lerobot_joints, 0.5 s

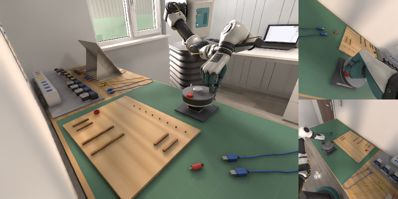R joints 47 -14 67 -46 -97 65, 606 -211 108, 1 0 -100, 38 -93 0, 0, tips 24 50 120, 17 55 124, 6 44 69, -10 40 60, -21 40 55. Torso joints 353. Base. Camera 1103 -545 387, -87 13 -48, 19 98 -9
{"j1.pos": 46.6, "j2.pos": -13.8, "j3.pos": 66.5, "j4.pos": -46.1, "j5.pos": -97.4, "j6.pos": 64.5, "grip.pos": 0, "thumb_x.pos": 23.8, "thumb_y.pos": 50.4, "thumb_z.pos": 120.4, "index_x.pos": 16.5, "index_y.pos": 54.5, "index_z.pos": 124.1, "middle_x.pos": 6.1, "middle_y.pos": 43.5, "middle_z.pos": 68.6, "ring_x.pos": -9.9, "ring_y.pos": 40.3, "ring_z.pos": 60.3, "little_x.pos": -21.0, "little_y.pos": 39.7, "little_z.pos": 54.6, "t1.pos": 352.7, "forward.pos": 0.0, "left.pos": 0.0, "turn_left.pos": 0.0}

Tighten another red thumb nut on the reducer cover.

{"j1.pos": 46.0, "j2.pos": -14.0, "j3.pos": 67.1, "j4.pos": -46.7, "j5.pos": -97.7, "j6.pos": 64.1, "grip.pos": 27, "thumb_x.pos": 12.3, "thumb_y.pos": 14.9, "thumb_z.pos": 124.0, "index_x.pos": 14.7, "index_y.pos": 71.7, "index_z.pos": 126.0, "middle_x.pos": 6.1, "middle_y.pos": 43.6, "middle_z.pos": 72.3, "ring_x.pos": -9.8, "ring_y.pos": 40.2, "ring_z.pos": 64.5, "little_x.pos": -21.1, "little_y.pos": 38.9, "little_z.pos": 59.8, "t1.pos": 352.7, "forward.pos": 0.1, "left.pos": 0.0, "turn_left.pos": 0.0}
